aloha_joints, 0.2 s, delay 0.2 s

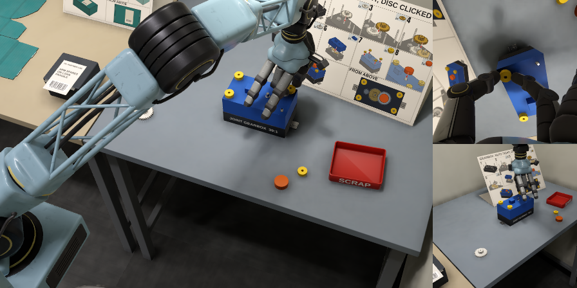R joints 51 52 36 80 -33 59 -164, 749 -384 119, 0 0 -100, -91 40 0, 19, tips 0 -21 176, 30 126 156, 0 22 177, -30 126 155. Torso joints 485. Base. Camera -259 -683 1291, 53 28 -80, 39 -92 -6
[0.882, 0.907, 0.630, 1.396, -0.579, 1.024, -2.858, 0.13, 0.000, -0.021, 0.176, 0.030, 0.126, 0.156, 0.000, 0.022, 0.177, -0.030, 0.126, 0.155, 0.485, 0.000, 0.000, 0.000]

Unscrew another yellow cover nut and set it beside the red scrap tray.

[0.898, 0.918, 0.658, 1.394, -0.598, 1.038, -2.969, 0.13, 0.000, -0.021, 0.175, 0.030, 0.126, 0.156, 0.000, 0.023, 0.177, -0.030, 0.126, 0.155, 0.485, 0.000, 0.000, 0.000]
